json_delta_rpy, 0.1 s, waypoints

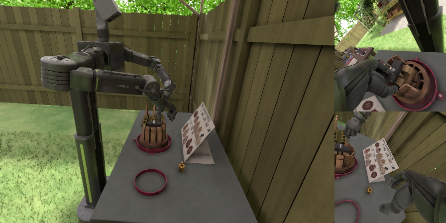R 433 -330 369, 0 1 -100, 76 65 1, 50, tips 13 8 105, 20 70 105, 5 71 105, -8 33 55, -17 32 50. L 385 103 223, 2 1 -100, 49 87 2, 16, tips 12 -25 104, 20 -54 106, 5 -53 105, -8 -34 56, -18 -33 50. Base. Camera 450 -1044 715, -1 92 -39, 100 4 5

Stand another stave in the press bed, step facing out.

{"right": {"position": {"x": 1.3, "y": 0.5, "z": -0.3}, "rotation": {"roll": -0.2, "pitch": -0.1, "yaw": 0.8}, "grip": 0.63, "thumb": {"thumb_x": -0.1, "thumb_y": 0.3, "thumb_z": 0.0}, "index": {"index_x": 0.0, "index_y": 0.2, "index_z": 0.0}, "middle": {"middle_x": 0.9, "middle_y": 0.3, "middle_z": 0.0}, "ring": {"ring_x": 0.0, "ring_y": 0.0, "ring_z": 0.2}, "little": {"little_x": -0.6, "little_y": 0.0, "little_z": -0.6}}, "left": {"position": {"x": 0.3, "y": 0.0, "z": -0.5}, "rotation": {"roll": 0.2, "pitch": 0.5, "yaw": -0.5}, "grip": 0.21, "thumb": {"thumb_x": 0.1, "thumb_y": 0.7, "thumb_z": 0.9}, "index": {"index_x": 0.0, "index_y": -0.2, "index_z": 0.0}, "middle": {"middle_x": 0.0, "middle_y": -0.6, "middle_z": 0.8}, "little": {"little_x": 0.3, "little_y": -0.1, "little_z": 0.1}}, "base": {"forward": -4.0, "left": -1.4, "turn_left": 0.0}}
